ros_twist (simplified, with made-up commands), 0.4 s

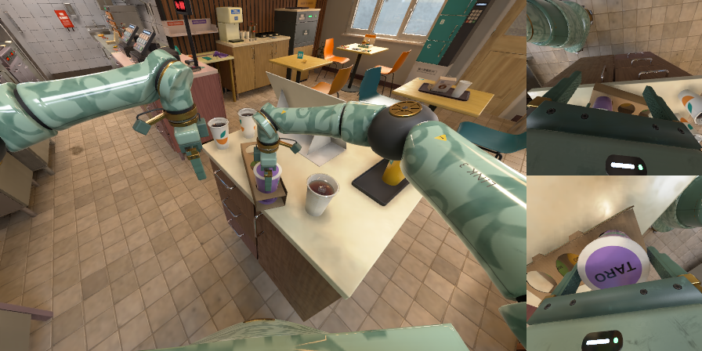R 544 -49 123, 1 0 -100, -100 6 -1, 110. L 488 150 247, 0 -1 -100, 95 30 -1, 110. Base. Camera 107 -5 565, 70 -5 -71, -6 -100 0

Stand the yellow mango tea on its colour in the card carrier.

right_twist: {linear: {x: -0.001, y: 0.001, z: 0.056}, angular: {x: 0.00, y: 0.00, z: 0.00}}
right_gripper: {position: 0.110}
left_twist: {linear: {x: 0.000, y: -0.011, z: 0.000}, angular: {x: 0.00, y: 0.00, z: 0.00}}
left_gripper: {position: 0.110}
cmd_vel: {linear: {x: 0.000, y: 0.000}, angular: {z: 0.000}}
